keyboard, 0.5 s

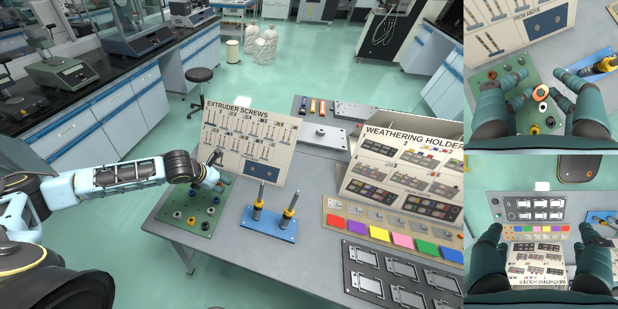R 502 255 72, 0 100 0, -95 0 32, 112, tips 19 -66 131, 19 66 131, -19 66 131, -19 -66 131. L -39 536 394, 42 81 41, 70 0 -71, 36, tips 19 26 131, 19 -26 131, -19 -21 133, -19 20 133. Base. Head 19 46. Camera 687, 0 72 70, 100 0 0

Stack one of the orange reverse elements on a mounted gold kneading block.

L> d85 r93 s42 e12
